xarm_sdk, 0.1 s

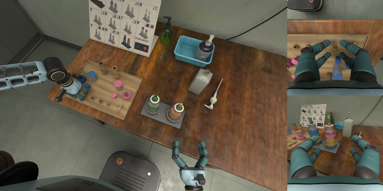R 323 -188 132, 94 33 -7, 33 -94 0, 81, tips 18 -49 131, 19 49 131, -19 49 131, -19 -49 131. L 376 363 61, 0 0 -100, 1 100 0, 22, tips 19 19 132, 19 -19 131, -19 -19 131, -19 19 131. Base. Camera 211 -41 711, 39 14 -91, 36 -93 1
right.set_servo_cartesian([323.3, -188.4, 131.7, -176.6, -85.9, 16.0])
right.set_gripper_position(620)
right.move_thumb(18.5, -48.8, 131.0)
right.move_index(18.6, 48.8, 131.4)
right.move_middle(-18.6, 48.8, 131.3)
right.move_ring(-18.6, -49.5, 131.0)
left.set_servo_cartesian([376.1, 363.0, 61.0, -179.9, 0.0, 179.2])
left.set_gripper_position(170)
left.move_thumb(18.6, 19.1, 131.6)
left.move_index(18.6, -19.4, 131.3)
left.move_middle(-18.6, -19.4, 131.3)
left.move_ring(-18.6, 19.4, 131.3)
base.move(0.0, 0.0, 0.0)

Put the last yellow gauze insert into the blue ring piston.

right.set_servo_cartesian([323.4, -188.5, 131.6, -175.1, -85.9, 14.5])
right.move_thumb(18.5, -48.6, 131.3)
right.move_index(18.6, 49.2, 131.3)
right.move_middle(-18.6, 49.3, 131.3)
left.set_servo_cartesian([376.6, 362.1, 42.6, -179.9, 0.0, 179.2])
left.set_gripper_position(132)
left.move_thumb(18.6, 15.7, 130.1)
left.move_index(18.6, -15.0, 130.3)
left.move_middle(-18.6, -15.0, 130.3)
left.move_ring(-18.6, 15.0, 130.3)
base.move(0.0, 0.1, 0.0)
